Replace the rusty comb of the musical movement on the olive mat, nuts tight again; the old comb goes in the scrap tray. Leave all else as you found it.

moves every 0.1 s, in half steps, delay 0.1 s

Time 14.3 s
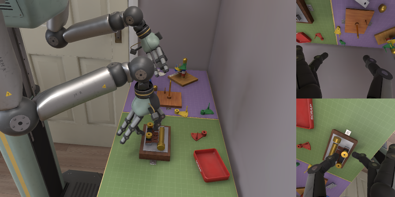C534 R501634404509600500407508465033t500473645i523603629m500524647r477600632e418590362 L515611481554584494510500599092t500556645i523398629m500446647r477398629e401588498

R500512523502534514500
R498504509502516506500
hold
hold
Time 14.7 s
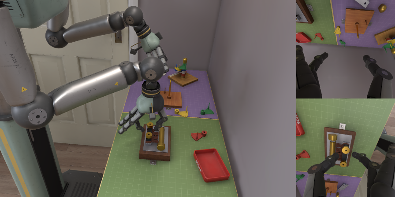C534 R502637408500600500401500486033t500473645i523603629m500524647r477600632e426589368 L515611481554584494510500599092t500556645i523398629m500446647r477398629e401588498

hold
R498500501
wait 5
R498498499
hold
R498498499
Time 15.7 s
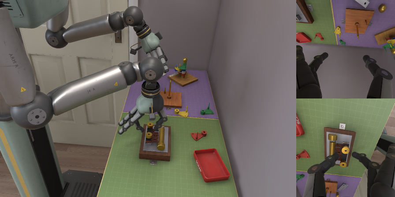C534 R501637408500600500401500486033t500473645i523603629m500524647r477600632e425589368 L515611481554584494510500599092t500556645i523398629m500446647r477398629e401588498

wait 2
R498504499
R497510497t500502500m500499500r500503498
R495520497m500496499
R495524497t500506498i500497503m500490497r500499500e500500508
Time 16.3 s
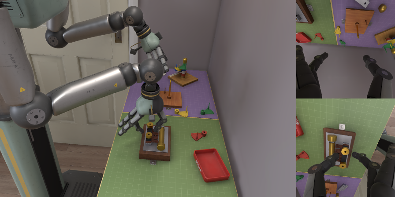C534 R501639408500600500401500486032t500474645i523603629m500524647r477601631e425590368 L515611481554584494510500599092t500556645i523398629m500446647r477398629e401588498

R497522497t500501500i500499500m500498500r500501499
R499514498t500501500i500501499
R498506501500498500500t500503501i500502498m500500502
R498502499500494500500m500497501
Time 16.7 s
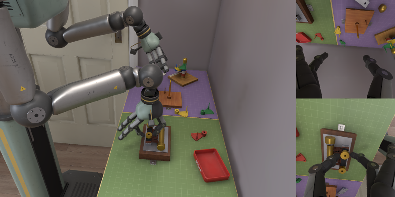C534 R501643407500600500401500486026t500476644i523602630m500520646r477602629e424590370 L515611481554584494510500599092t500556645i523398629m500446647r477398629e401588498

R498500499500492500500t500504500
R498498499500492500500t500501500m500497499
R498498499500488500500t500504498i500496503m500493497r500497503
R498498499500478500500t500508497i500494505m500488495r500494505
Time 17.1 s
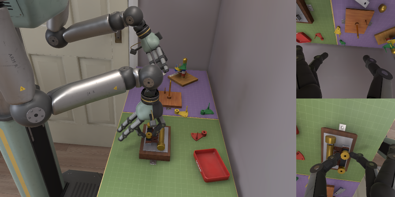C534 R501643407500600500402500480021t500478645i523603629m500517647r477602629e424590370 L515611481554584494510500599092t500556645i523398629m500446647r477398629e401588498

R498498501500446500500t500509497i500494505m500488495r500494505
R498498501500414500500t500509497i500494505m500488495r500494505
R498498501500398500500t500511497i500494505m500486495r500494505
R498498501500394500500i500493505r500494505
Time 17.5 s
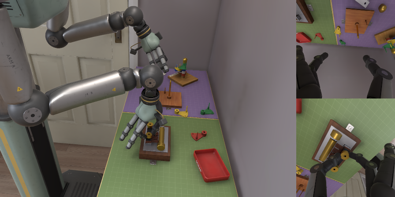C534 R501643407500600500422500438018t500479644i523595635m500515646r477596635e422590371 L515611481554584494510500599092t500556645i523398629m500446647r477398629e401588498

R498498501500392500500i500493504r500494504
R496498499502394499500i500493504r500496503
R496498499502392499500t500509497i500493504m500486495r500497502
R496498501500394500500i500493504m500487495r500497502
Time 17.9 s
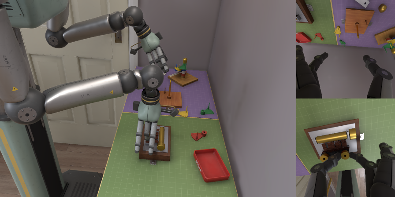C534 R501643407500600500491500400018t500480645i523587640m500516646r477590639e418591374 L515611481554584494510500599092t500556645i523398629m500446647r477398629e401588498

R496498501500394500500t500508497i500493504m500488495r500499501
R496498501500394500500i500494503m500489496r500499500
R496498501500394500500t500507498
R496498501500392500500m500488496r500501500
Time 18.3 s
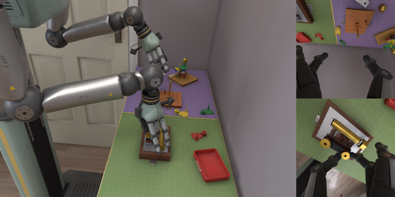C534 R502643407500600499566500424018t500481644i523580644m500517646r477587641e417591376 L515611481554584494510500599092t500556645i523398629m500446647r477398629e401588498

R496498501502396501500m500487495
R496500501502394501500i500499500
R496500501500394500500t500506498m500488496r500501499
R496498501500394500500t500505498m500489496r500498501
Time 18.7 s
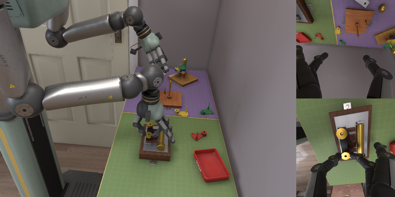C534 R502643408500600500600500495018t500481645i523578645m500517646r477588640e416590381 L515611481554584494510500599092t500556645i523398629m500446647r477398629e400588498

R496498501500394500500r500496502
R496500501500392500500m500490496r500496502
R496500501500392500500r500496502
R496498501501394502500m500489496r500496502
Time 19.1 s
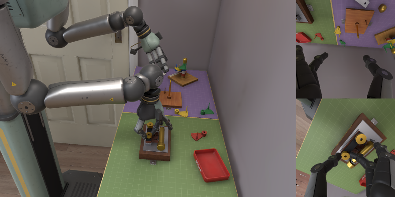C534 R502643408500600500574500568019t500481644i523578645m500517646r477584642e417590384 L515611481554584494510500599092t500556645i523398629m500446647r477398629e401588498

R496498501501394502500t500507497m500487495r500496502
R496498501500394500500t500509497m500485495e506498513
R496498501500394500500r500497501e501500502
R496498499500392500500t500510497e500500500
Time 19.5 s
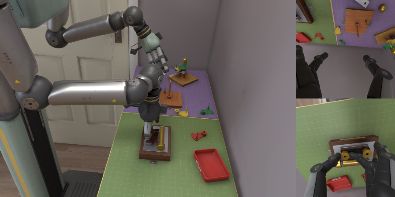C534 R502643408500600500503500600018t500480645i523578645m500516646r477580644e419589388 L515611481554584494510500599092t500556645i523398629m500446647r477398629e401588498

R496498501500394500500r500498501e500500500
R496498501500392500500e500500500
R496498501502394499500t500509497m500489496e501500502
R496500501502394499500t500508497m500491496e501498502
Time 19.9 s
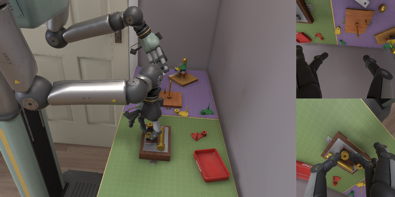C534 R501643407500600500430500572018t500479645i523578645m500515646r477578645e419590388 L515611481554584494510500599092t500556645i523398629m500446647r477398629e401588498

R496500501500394500500m500492497e502500499
R496498501500398500500t500507498m500493498e502500499
R498498501500416500500t500509497m500492497e500500500
R498498501500438500500t500510497m500491497
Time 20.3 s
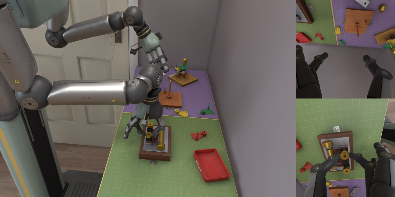C534 R501643407500600500400500503019t500479645i523578645m500515646r477578645e419589388 L515610480554584494510500599092t500556645i523398629m500446647r477398629e401588498

R496498501500468500500
Rt500509497
hold
hold
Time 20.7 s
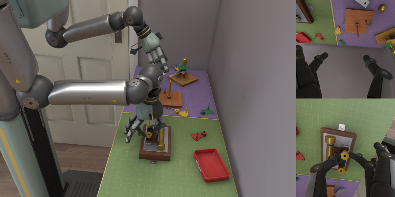C534 R501643407500600500402500482018t500479645i523578645m500515646r477578645e419589389 L515611481554584494510500599092t500556645i523398629m500446647r477398629e401588498

R498498501500500500500
hold
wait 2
R496498501500506500500t500505498m500495498
R497500503500508500500t500501500m500499500
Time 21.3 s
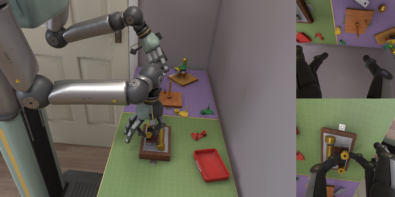C534 R501643407500600500402500481018t500479645i523578645m500515646r477578645e419589389 L515611481554584494510500599092t500556645i523398629m500446647r477398629e400588498

R497500503500510500500t500499500m500501500
R496498501500518500500
R496498501500552500500t500499500m500501500
R498500501500590500500t500499500m500501500
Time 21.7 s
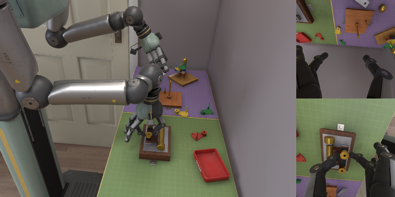C534 R501643407500600500401500489021t500477645i523578645m500516646r477578645e419589389 L515611481554584494510500599092t500556645i523398629m500446647r477398629e401588498

R500500500500610500500t500497500m500504500
R499500498500612500500
R499498498499612498500t500497500
R499498498499610498500t500499500i500511494m500503500r500511494
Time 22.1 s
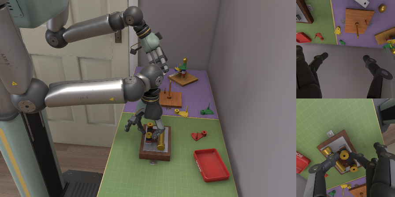C534 R501643408499600500420499560027t500475645i523578645m500519646r477578645e417590385 L515611481554584494510500599092t500556645i523398629m500446647r477398629e401588498

R498498501500612500500t500501500i500517491m500503500r500517490
R498498501500610500500r500518488
R500498500500610500500i500512492r500513491
R501498498500610500500i500509493r500509493
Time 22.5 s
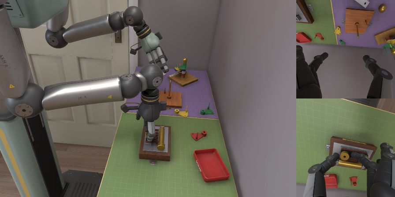C534 R501643408500600500490500600030t500474645i523592637m500522646r477592637e416591380 L515611481554584494510500599092t500556645i523398629m500446647r477398629e401588498

R499498498500610500500i500508494r500506495
R499498498498612499500r500504497
R499498498498610499500i500502498
R499500498500610500500i500502498
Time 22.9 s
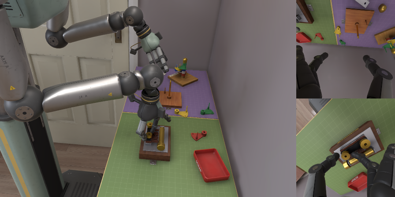C534 R501643408500600500567500574030t500475645i523601630m500523646r477601630e417591376 L515611481554584494510500599092t500556645i523398629m500446647r477398629e401588498

R498500499502612499500
R498498499500610500500
R498498499500610500500
R498500499500610500500
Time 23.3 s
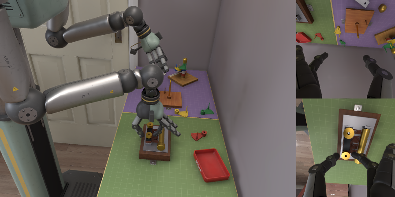C534 R502643407500600500600500499030t500475645i523601631m500523646r477603629e419591373 L515611481554584494510500599092t500556645i523398629m500446647r477398629e401588498

R498500499500612500500
R498498499498612501500
R498498499498612501500
R498498499499612498500e534494487
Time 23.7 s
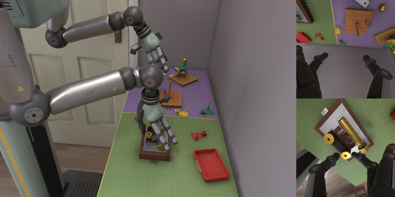C534 R501643407500600500567501426030t500475645i523601631m500523646r477602629e423590371 L515611481554584494510500599092t500556645i523398629m500446647r477398629e401588498

R498498499499610498500
R498498499500610500500
R498500501500610500500e520494497
R498498501500612500500e508498500
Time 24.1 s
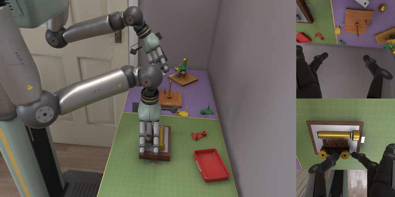C534 R501643407500600500490500400030t500475645i523601631m500523646r477602629e430588368 L515611481554584494510500599092t500556645i523398629m500446647r477398629e401588498

R496498501500610500500e502500499
R496498501500612500500e502500501
R498498501500612500500e502500501
R498498501500604500500t500502500i500502498m500499500
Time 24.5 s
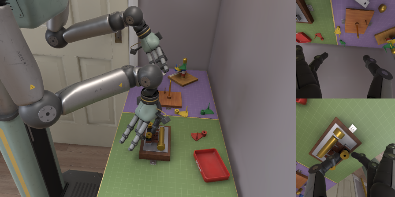C534 R501643407500600500420500440030t500475645i523601631m500523646r477602629e431588368 L515611481554584494510500599092t500556645i523398629m500446647r477398629e401588498

R498500501500562500500t500506500m500495500e504500501
R499500498500518500500
R498498499500496500500t500505500m500495500
R498498499500490500500t500502499i500502498m500498499
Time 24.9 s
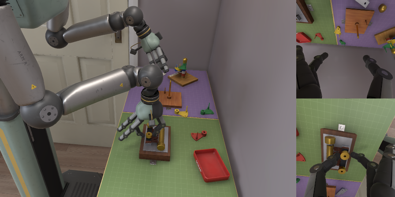C534 R501643407500600500401500484024t500478645i523600631m500519646r477602629e431588367 L515611481554584494510500599092t500556645i523398629m500446647r477398629e401588498

R496498499500488500500t500506497i500499500m500493497r500497502
R496498501500478500500t500509496i500496503m500488495r500494505
R498498501500446500500t500510496i500494505r500494505
R498498501500412500500t500512496i500495504m500488496r500494505
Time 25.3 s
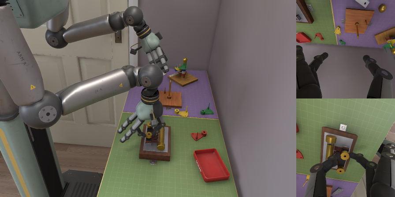C534 R501643407500600500403500474019t500479645i523596635m500516645r477599632e431588367 L515611481554584494510500599092t500556645i523398629m500446647r477398629e401588498

R498498499502396499500i500497502r500494505
R498498499502392499500i500497502r500493505
R498498499500392500500r500493505
R498498499500394500500i500497502r500496503
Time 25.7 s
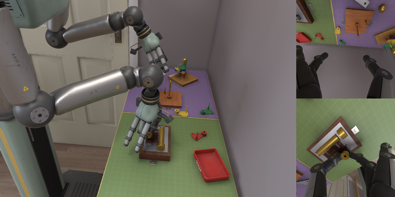C534 R501643407500600500445500417018t500480645i523590639m500516645r477593637e425590370 L515611481554584494510500599092t500556645i523398629m500446647r477398629e401588498

R498498499500392500500m500487495r500496502
R498498499500390500500r500499500
R498498499502390499500
R498498499502394499500r500496502
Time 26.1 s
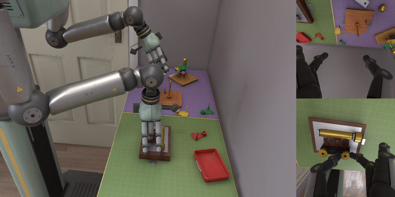C534 R502643407500600499521499402018t500480644i523588641m500516645r477587641e421590372 L515611481554584494510500599092t500556645i523398629m500446647r477398629e401588498

R498498499500394500500r500494503
R498498499500394500500
R498498499500392500500t500510497r500495502
R498498499502392499500r500496502
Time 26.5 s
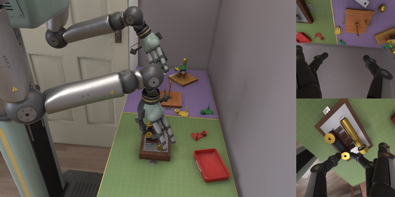C534 R502643407500600500585500447018t500481644i523587641m500517645r477582643e418591375 L515611481554584494510500599092t500556645i523398629m500446647r477398629e401588498

R498498499502394499500
R498498501500394500500
R498498501500394500500
R498498501500394500500
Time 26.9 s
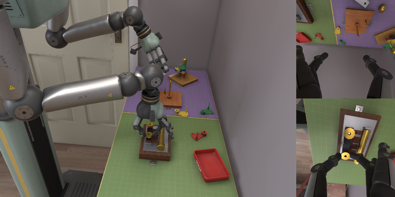C534 R502643408500600500597500524018t500481645i523587641m500517646r477579645e416591378 L515611481554584494510500599092t500556645i523398629m500446647r477398629e401588498

R498498499500392500500
R498498501500394500500
R496498501500392500500
R496498501501392502500
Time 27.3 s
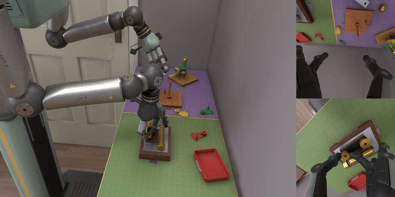C534 R502643408500600500551500586018t500481645i523587641m500517645r477579645e416591382 L515611481554584494510500599092t500556645i523398629m500446647r477398629e401588498

R498498501501394502500
R498498501500394500500
R498498501502392499500
R496498501502394499500e507496510
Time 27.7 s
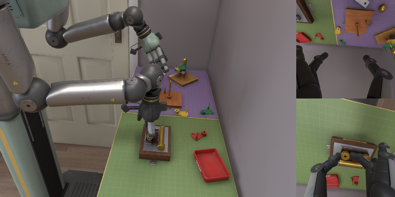C534 R501643407500600500473500596018t500480645i523587641m500517645r477579645e418590387 L515611480554584494510500599092t500556645i523398629m500446647r477398629e401588498

R496498501500394500500e502500499
R496498501500394500500e501500498
R498498501500392500500e502500499
R498500501500398500500e502500499
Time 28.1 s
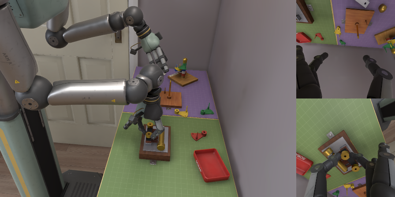C534 R501643407500600500412500548018t500480645i523587641m500516645r477579645e419589388 L515611480554584494510500599092t500556645i523398629m500446647r477398629e401588498

R496498501500416500500
R496498501502440499500e501500502
R498500501502466499500
hold
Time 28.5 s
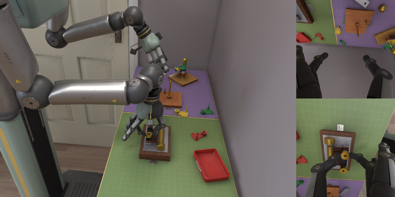C534 R502643407500600500401500487018t500480645i523587641m500516645r477579645e419589389 L515611481554584494510500599092t500556645i523398629m500446647r477398629e401588498

R496498501
Rm500488496r500499500
Rt500508497m500491497
R496500501500504500500t500503499m500497499
R496500501500508500500t500499500m500500499r500501500
